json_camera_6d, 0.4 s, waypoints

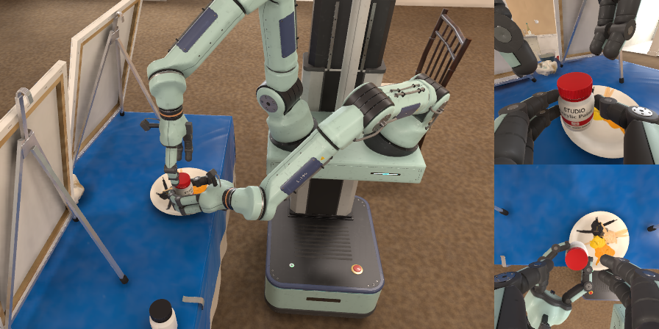R -193 6 1180, 0 76 65, 11 -65 75, 80, tips 0 -52 177, 15 51 178, -15 51 178. L -186 76 1236, -78 -8 63, 56 -54 62, 52, tips 0 38 176, 15 -36 178, -15 -37 178. Camera 969, 0 -76 -65
{"right": {"position": [-0.193, 0.006, 1.180], "rotation": [-0.994, -0.068, 0.082, 0.107, -0.648, 0.754], "gripper": 0.080, "thumb": [0.000, -0.052, 0.177], "index": [0.015, 0.051, 0.178], "middle": [-0.015, 0.051, 0.178]}, "left": {"position": [-0.186, 0.076, 1.236], "rotation": [-0.286, -0.836, -0.468, 0.562, -0.542, 0.625], "gripper": 0.052, "thumb": [0.000, 0.038, 0.176], "index": [0.015, -0.036, 0.178], "middle": [-0.015, -0.037, 0.178]}}

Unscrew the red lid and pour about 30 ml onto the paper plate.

{"right": {"position": [-0.191, 0.027, 1.196], "rotation": [-0.987, -0.102, 0.123, 0.160, -0.645, 0.747], "gripper": 0.067, "thumb": [0.000, -0.044, 0.177], "index": [0.015, 0.043, 0.178], "middle": [-0.015, 0.043, 0.178]}, "left": {"position": [-0.186, 0.076, 1.236], "rotation": [-0.285, -0.835, -0.471, 0.552, -0.545, 0.631], "gripper": 0.038, "thumb": [0.000, 0.017, 0.170], "index": [0.015, -0.020, 0.174], "middle": [-0.015, -0.021, 0.174]}}
